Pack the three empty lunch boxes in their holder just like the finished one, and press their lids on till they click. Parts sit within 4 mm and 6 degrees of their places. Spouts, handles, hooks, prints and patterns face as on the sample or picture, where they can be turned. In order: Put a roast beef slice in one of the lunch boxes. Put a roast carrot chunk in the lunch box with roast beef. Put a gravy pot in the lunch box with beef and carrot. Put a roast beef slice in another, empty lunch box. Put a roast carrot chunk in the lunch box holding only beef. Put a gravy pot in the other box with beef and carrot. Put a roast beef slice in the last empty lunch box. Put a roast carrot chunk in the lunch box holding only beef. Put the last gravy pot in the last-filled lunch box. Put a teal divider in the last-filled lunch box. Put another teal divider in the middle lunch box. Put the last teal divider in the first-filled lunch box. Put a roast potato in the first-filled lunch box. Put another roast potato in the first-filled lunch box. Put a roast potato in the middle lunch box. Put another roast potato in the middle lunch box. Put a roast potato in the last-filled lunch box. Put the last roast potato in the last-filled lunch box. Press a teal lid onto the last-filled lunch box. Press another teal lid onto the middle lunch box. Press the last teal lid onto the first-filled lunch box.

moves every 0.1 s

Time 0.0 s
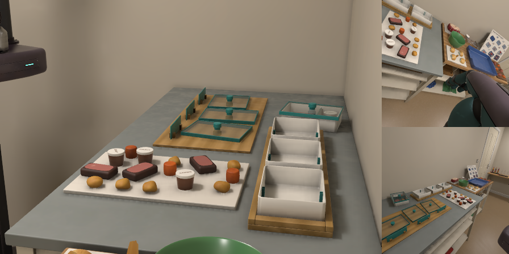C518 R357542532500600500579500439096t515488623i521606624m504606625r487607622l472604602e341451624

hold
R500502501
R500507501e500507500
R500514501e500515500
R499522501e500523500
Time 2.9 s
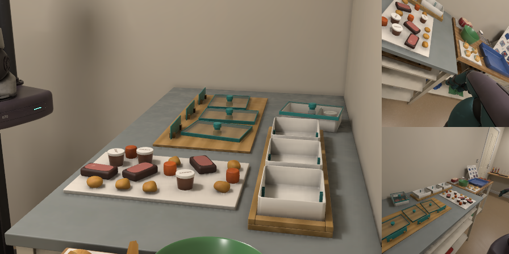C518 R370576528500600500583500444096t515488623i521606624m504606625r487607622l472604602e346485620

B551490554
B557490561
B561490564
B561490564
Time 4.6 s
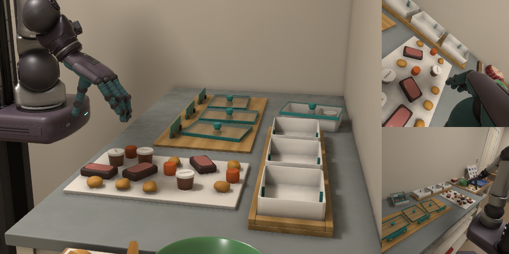C518 R449577518500600500597500478096t515488623i521606624m504606625r487607622l472604602e396485595

hold
Ri499500500m500490500r500497501
Ri497500500m500466493r500476499l501488505
Ri495500500m501445471r501442481l505457504
Ri495500500m502451457r502440455l507437481
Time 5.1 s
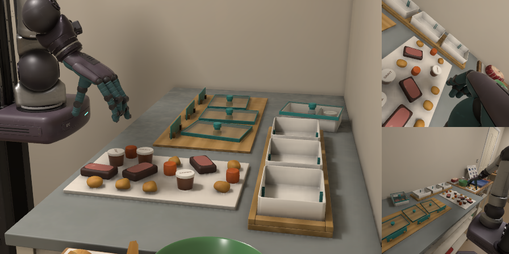C518 R449577518500600500597500478091t515488623i519606624m504583622r487591622l473597606e396485595

Rm502473461r502462451l505450456
Rm501492479r501489467l503477458
Rm501498493r501499488
Rm500499495l500501491
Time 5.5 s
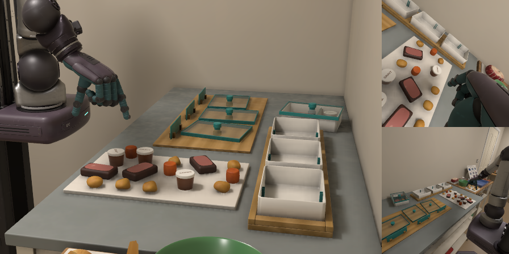C518 R449577518500600500597500478072t515488623i515605624m506544578r490540571l479538564e396485595

Rr501500498l500501496
Rr500500498l500501497
Rm500500499r500500496
hold
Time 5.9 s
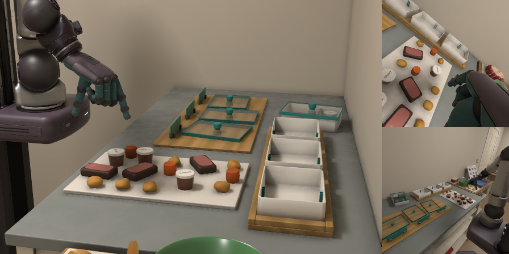C518 R449577518500600500597500478072t515488623i515605624m506543575r490540568l478539560e396485595

Rr500500498
hold
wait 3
R507495507t500503501i500494502
R516490516t500505502i500493502
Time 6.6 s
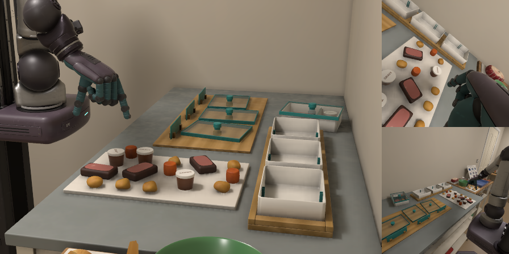C518 R450576519500600500597500478069t515489623i515603625m506543574r490540566l478539560e396485595

R530483527
R539478536t500505500i500498500
R546474541t500508502i500492502m500500499r500500499l500500499
R548472544t500501500i500499500m500500499r500501500
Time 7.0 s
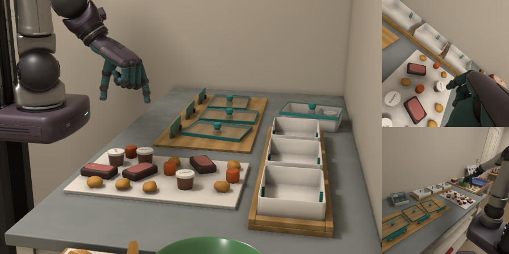C518 R463569530500600500597500478058t515497625i515595627m506543574r490540566l478539559e394484602

R549471545i500502500m500501500l501500500
R549471545m500500501
R549472545
R550472544
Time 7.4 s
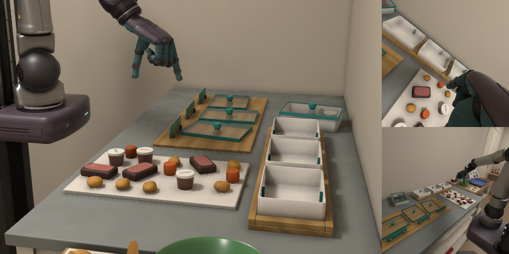C518 R480559545500600500597500478062t515494624i515599626m506544575r490541566l479539560e392484607

R550472544
R550471544
R549472545r500499500
R549472545
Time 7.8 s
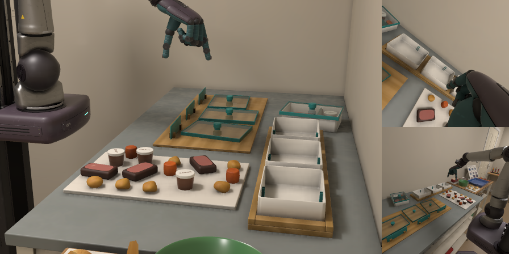C518 R498550560500600500598500478062t515494624i515599626m506543575r490540566l479539560e394484606

R549472545
R549471545
R549471544
R548472544
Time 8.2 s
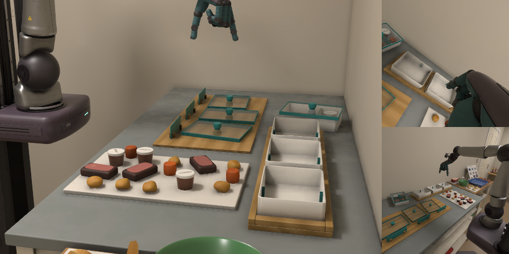C518 R515540575500600500598500478062t515494624i515599626m506543575r490540566l479539560e401485602

R545474541
R540477537
R531481528
R521486520
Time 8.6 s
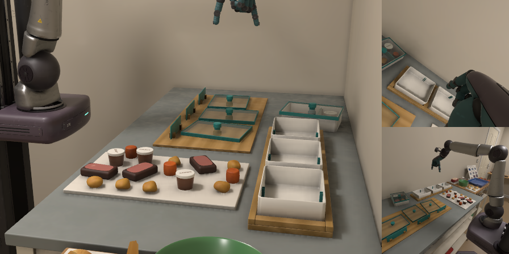C518 R528533587500600500598500478062t515494624i515599626m506543575r490540566l479539560e412487600

R511492511
R504496505
hold
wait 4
R497499499
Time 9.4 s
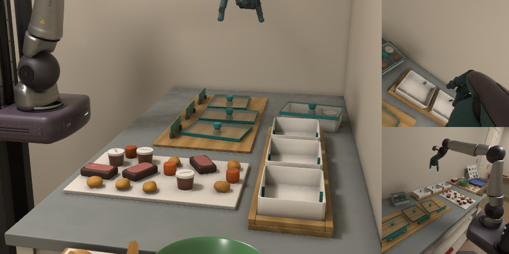C518 R530532589500600500598500478062t515494624i515599626m506543575r490540566l479539560e414488600

hold
hold
hold
hold
R493501490500497500500
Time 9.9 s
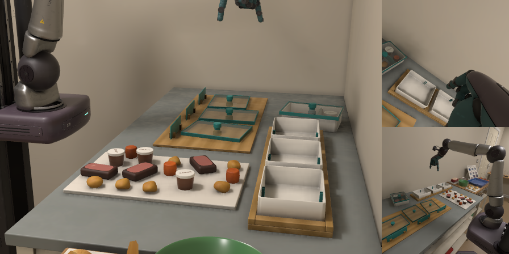C518 R530532589500600500598500478062t515494624i515599626m506543575r490540566l479539560e414487600

R487504479500493500500
R478508464500487500500
R471511453500483500500
R466514445500481500500
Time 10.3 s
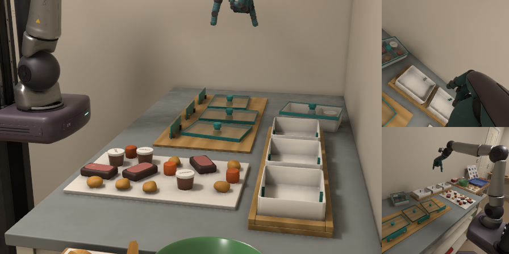C518 R524534579500600500599500490062t515494624i515599626m506543575r490540566l479539560e410487597

R465515441500480500500
R464515440500479500500
R464515440500478500500
R464515440500478499500e497507468
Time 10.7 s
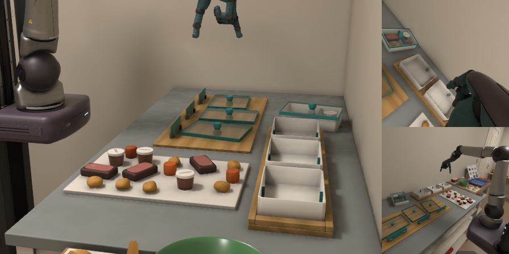C518 R512540559499600500599501513062t515494624i515599626m506543575r490540566l479539560e407487591

R464514440500478499500
R463514440500479500500
R463515440500479500500
R463515441500479500500
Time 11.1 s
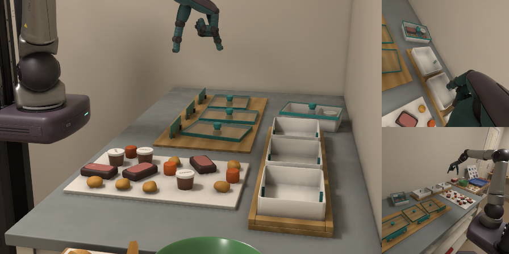C518 R500545539500600500593500537062t515494624i515599626m506543575r490540566l479539560e406491579

R464515441500479500500
R463515441500479500500
R464516441500479500500
R466515445500480500500
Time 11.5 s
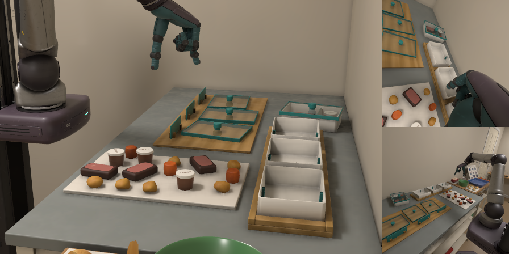C518 R489550519501600500581500559062t515494624i515599626m506543575r490540566l479539560e407499564

R470513452500483501500
R476509463500487501500
R483506475500491501500
R490503486500494500500
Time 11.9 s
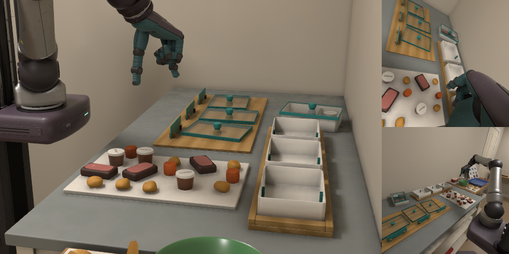C518 R481553506500600500570500571062t515494624i515599626m506543575r490540566l479539560e410508552

hold
R498500499
hold
hold
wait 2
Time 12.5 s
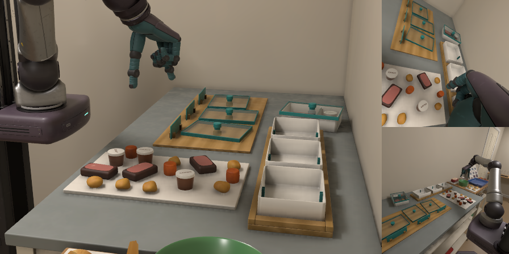C518 R479554503500600500568500574062t515494624i515599626m506543575r490540566l479539560e410510550

R500499503
hold
hold
hold
hold
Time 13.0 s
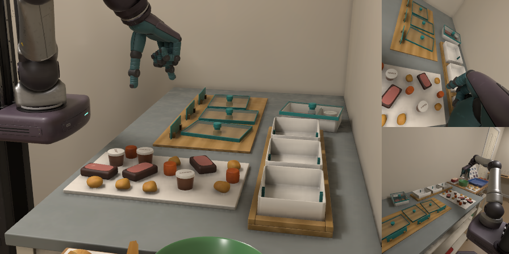C518 R479554504500600500568500574062t515494624i515599626m506543575r490540566l479539560e410510551

R497507506498500499500
R494516512497500497500
R490529520495499494500
R487540526493499492500
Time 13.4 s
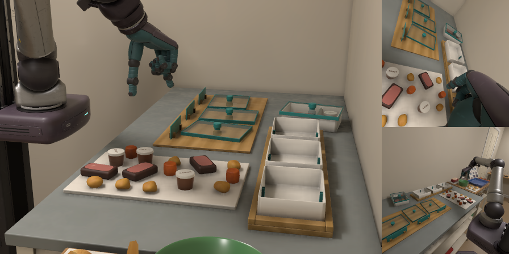C518 R478561507504600496567500574062t515494624i515599626m506543575r490540566l479539560e406505554

R485548530492498491500
R484552532491498490500
R483554533491498490500
R483555533491498489500
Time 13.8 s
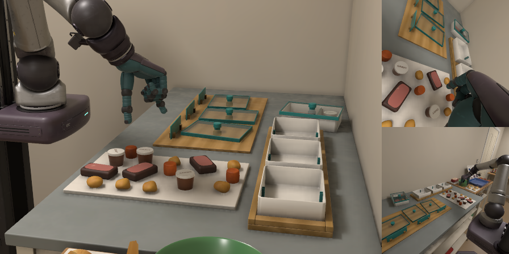C518 R473578517515598486566500575062t515494624i515599626m506543575r490540566l479539560e397497563

R483554533491498489500
R484553531492498490500
R486548527493498492500
R489543522495499494500
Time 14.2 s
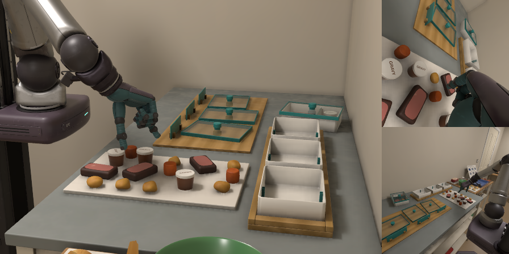C518 R469595527526594478564500577062t515494624i515599626m506543575r490540566l479539560e391495566

R492533515496499496500
R495524509498500497500
R498513505
R499506502
